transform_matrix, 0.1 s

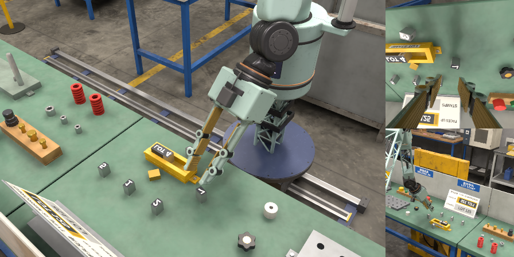R 849 206 104, 59 -14 -80, 20 98 -2, 44. Camera 1288 555 735, -57 -48 -67, -63 78 -3
matrix: -0.783 0.198 0.589 0.849 0.144 0.980 -0.137 0.206 -0.605 -0.022 -0.796 0.104; gripper: 0.044

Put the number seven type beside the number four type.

matrix: -0.728 0.287 0.622 0.850 0.216 0.958 -0.189 0.214 -0.650 -0.003 -0.760 0.088; gripper: 0.045
